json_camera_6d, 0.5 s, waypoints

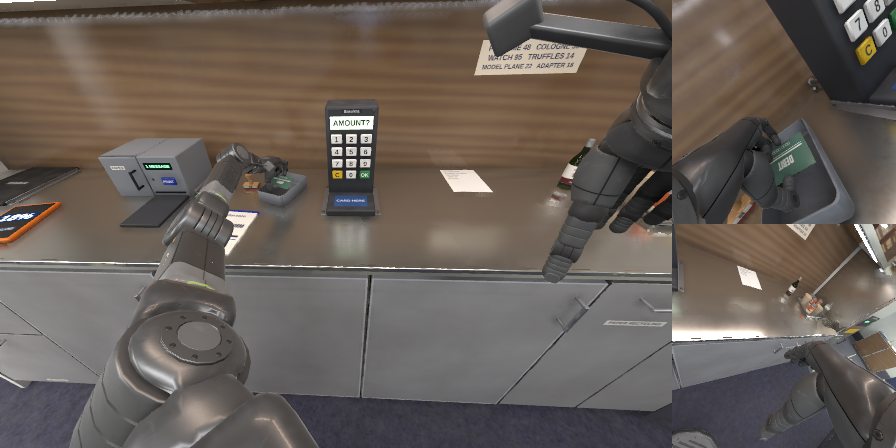R 232 14 246, 3 80 59, 74 -41 53, 96, tips 15 -12 123, 21 106 124, 4 106 125, -13 107 122, -28 104 102. L -199 -152 910, 17 57 80, -40 79 -47, 31, tips 16 -16 108, 16 -78 108, 6 -45 65, -10 -41 58, -22 -41 52. Camera 471, -3 -80 -60
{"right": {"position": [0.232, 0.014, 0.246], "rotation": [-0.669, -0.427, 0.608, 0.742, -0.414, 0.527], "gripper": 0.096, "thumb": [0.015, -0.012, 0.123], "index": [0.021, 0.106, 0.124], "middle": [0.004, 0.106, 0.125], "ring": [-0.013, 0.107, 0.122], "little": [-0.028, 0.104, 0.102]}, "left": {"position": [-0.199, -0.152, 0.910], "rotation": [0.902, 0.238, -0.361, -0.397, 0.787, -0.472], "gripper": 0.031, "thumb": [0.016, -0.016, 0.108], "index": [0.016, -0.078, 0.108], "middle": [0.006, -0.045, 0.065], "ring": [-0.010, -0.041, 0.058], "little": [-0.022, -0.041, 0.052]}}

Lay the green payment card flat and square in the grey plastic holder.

{"right": {"position": [0.232, 0.014, 0.246], "rotation": [-0.669, -0.428, 0.608, 0.743, -0.414, 0.526], "gripper": 0.096, "thumb": [0.015, -0.012, 0.123], "index": [0.021, 0.106, 0.124], "middle": [0.004, 0.106, 0.125], "ring": [-0.013, 0.107, 0.122], "little": [-0.028, 0.104, 0.102]}, "left": {"position": [-0.200, -0.121, 0.935], "rotation": [0.903, 0.236, -0.359, -0.393, 0.788, -0.473], "gripper": 0.015, "thumb": [0.015, -0.020, 0.107], "index": [0.016, -0.074, 0.107], "middle": [0.006, -0.045, 0.065], "ring": [-0.010, -0.041, 0.058], "little": [-0.021, -0.041, 0.053]}}
